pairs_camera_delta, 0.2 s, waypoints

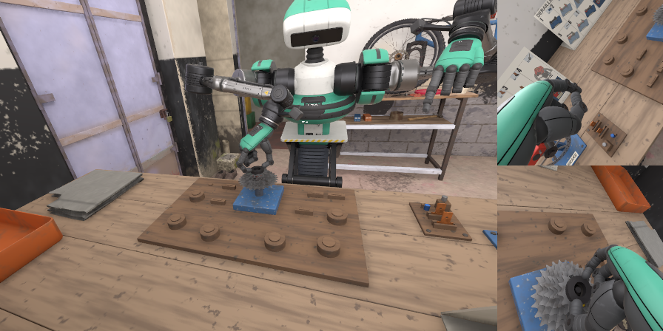R 24 17 672, 11 90 42, -92 25 -29, 20, tips 16 23 107, 17 70 108, 6 45 64, -10 43 56, -22 42 51. L 451 -150 542, 9 90 43, 67 -38 64, 0, tips 33 -78 94, 29 -110 122, 6 -40 64, -10 -38 59, -22 -37 54. Base. Camera 421, -10 -90 -43

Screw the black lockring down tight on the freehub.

R: position x=+2 y=+1 z=+1 rotation rx=+3.4 ry=+26.2 rz=+13.0 grip=-14 thumb thumb_x=+1 thumb_y=+13 thumb_z=-4 index index_x=+1 index_y=-11 index_z=-4 middle middle_x=+0 middle_y=+0 middle_z=-1 ring ring_x=+0 ring_y=+0 ring_z=+0 little little_x=+1 little_y=+0 little_z=+1 | L: position x=-1 y=+0 z=-1 rotation rx=+0.0 ry=+0.1 rz=+0.2 thumb thumb_x=+0 thumb_y=+0 thumb_z=+0 index index_x=+0 index_y=-1 index_z=-1 middle middle_x=+0 middle_y=+1 middle_z=+0 ring ring_x=+0 ring_y=+0 ring_z=+1 little little_x=+0 little_y=+0 little_z=+0 | base forward=+0 left=+0 turn_left=+0.0
